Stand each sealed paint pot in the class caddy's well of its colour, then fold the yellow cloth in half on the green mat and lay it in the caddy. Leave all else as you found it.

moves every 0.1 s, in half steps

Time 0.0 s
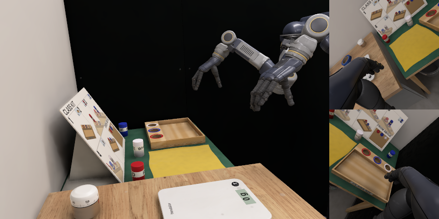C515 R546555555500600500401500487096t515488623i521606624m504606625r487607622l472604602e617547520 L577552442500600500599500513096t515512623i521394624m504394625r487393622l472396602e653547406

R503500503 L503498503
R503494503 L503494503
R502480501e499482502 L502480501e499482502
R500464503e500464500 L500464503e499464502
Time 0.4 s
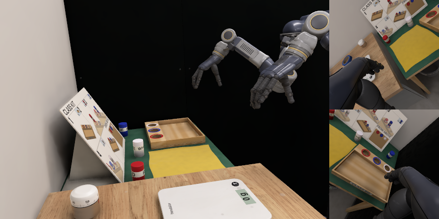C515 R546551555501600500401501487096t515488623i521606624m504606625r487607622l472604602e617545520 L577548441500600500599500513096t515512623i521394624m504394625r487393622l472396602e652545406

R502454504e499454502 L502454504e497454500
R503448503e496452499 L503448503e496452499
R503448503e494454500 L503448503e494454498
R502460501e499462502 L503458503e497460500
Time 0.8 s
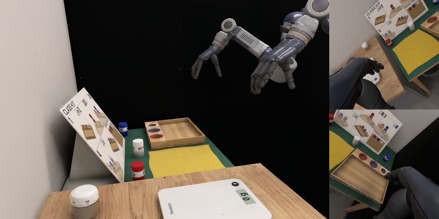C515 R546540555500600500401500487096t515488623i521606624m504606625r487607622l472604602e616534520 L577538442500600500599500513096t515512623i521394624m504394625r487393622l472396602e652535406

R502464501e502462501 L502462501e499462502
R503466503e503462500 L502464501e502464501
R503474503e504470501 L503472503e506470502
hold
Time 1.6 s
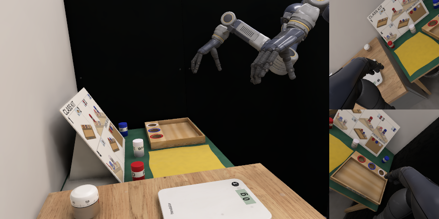C515 R546534555501600500401501487096t515488623i521606624m504606625r487607622l472604602e617527520 L577531441500600500599500513096t515512623i521394624m504394625r487393622l472396602e653527406

B501500500
B506501501
B515502501
B526504502
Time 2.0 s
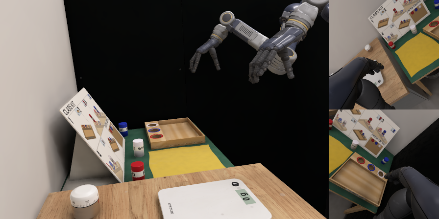C515 R543534554500600500401500487096t515488623i521606624m504606625r487607622l472604602e614526519 L574531440500600500599500513096t515512623i521394624m504394625r487393622l472396602e650527406

B535506503
B542507504
B547507504
B549507504
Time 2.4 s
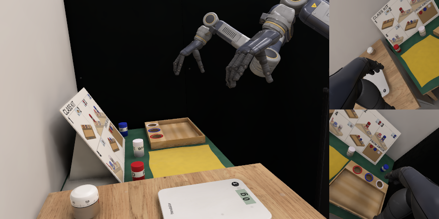C515 R522535546501600500401501485096t515488623i521606624m504606625r487607622l472604602e597526513 L555532433500600500599500515096t515512623i521394624m504394625r487393622l472396602e634527400

B550508504
B549508504
B546507504
B540506504
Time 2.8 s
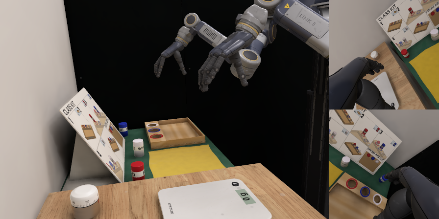C515 R501534538501600500401501484096t515488623i521606624m504606625r487607622l472604602e576526506 L535532425500600500599500516096t515512623i521394624m504394625r487393622l472396602e614527393

B533505503
B525504502
B515502501
hold
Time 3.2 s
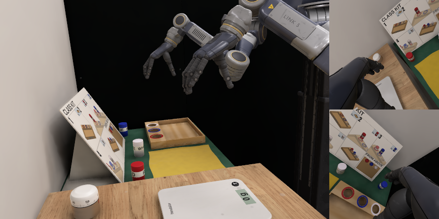C515 R492535534501600500401501484096t515488623i521606624m504606625r487607622l472604602e565526501 L526532422500600500599500516096t515512623i521394624m504394625r487393622l472396602e604527389

hold
hold
L500498503
hold
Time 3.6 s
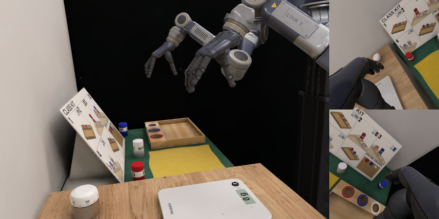C515 R493534534500600500401500484096t515488623i521606624m504606625r487607622l472604602e565526502 L528531422500600500599500516096t515512623i521394624m504394625r487393622l472396602e604527389

hold
hold
hold
hold
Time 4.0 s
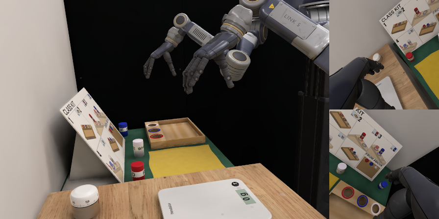C515 R492534534501600500401501484096t515488623i521606624m504606625r487607622l472604602e565526502 L527531422500600500599500516096t515512623i521394624m504394625r487393622l472396602e604527389

hold
hold
Lr500502501
Li501500500m501500500r500525500l501510505
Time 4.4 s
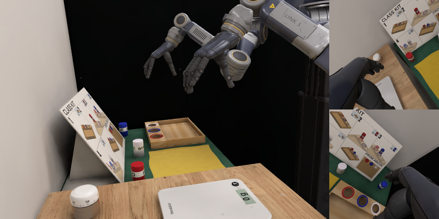C515 R492534534501600500401501484096t515488623i521606624m504606625r487607622l472604602e565526502 L527531422500600500599500516096t515512623i521394624m504394625r488395622l472396602e604527389

Li502500500m502500500r501555484l504540505
Li502500500r502559458l507562483
Lr502537446l506551456
Lr501512463l503523457
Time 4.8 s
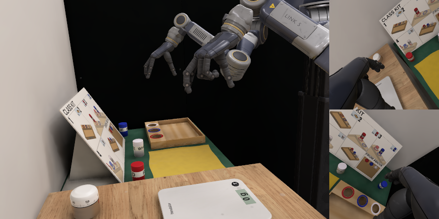C515 R492534534500600500401500484096t515488623i521606624m504606625r487607622l472604602e565526502 L527531422500600500599500516096t515512623i523394624m506394625r490460574l479462575e604527389

Ll500502475
Lr500499497l500499494
Lr500499499l501500498
Rr500498500 Ll501500498
Ri501500500m501500500r500475500l501490505
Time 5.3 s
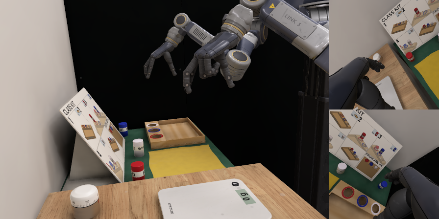C515 R492534534501600500401501484096t515488623i521606624m504606625r487606622l472604602e565526502 L527531422500600500599500516096t515512623i523394624m506394625r490460567l479462562e604527389

Ri502500500m502500500r501445484l504460505
Ri502500500r502442458l507438483
Rr502463447l506449456
Rl503477457
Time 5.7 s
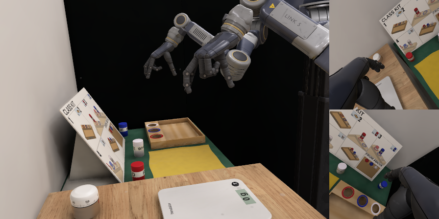C515 R492534534500600500401501484096t515488623i523605624m506606625r489541582l478541586e565526502 L527531422500600500599500516096t515512623i523394624m506394625r490459567l479461560e604527389

Rl500498477
Rr500501497l500501494
R499500502t500505501i500492501m500495500r500500498l500501496 L499502504t500495501i501508501m500505500
R486500501500502500500t500512501i500485501m500488500 L489512507t500488501i501515501m500512500
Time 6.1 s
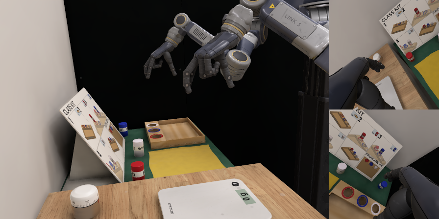C515 R492534534500600500401500484096t515489623i523603625m506605625r490540567l478539562e565526502 L527532422500600500599500516096t515511623i523397625m506395625r490459567l479461560e604527389

R467498498500506500500t500512501i501486500m500488500 L475524510t500488501i500514500m500512500
R446498496499510502500t500513500i501489500m500488500 L454542516500502500500t500487500i500511500m500512500
R433500495499512502500t500512500i500495500m500488500 L438558520500504500500t500488500i500505500m500512500
R444500494500510500500t500511500i500494500m501489500 L429568524t500489500i500506500m500511500
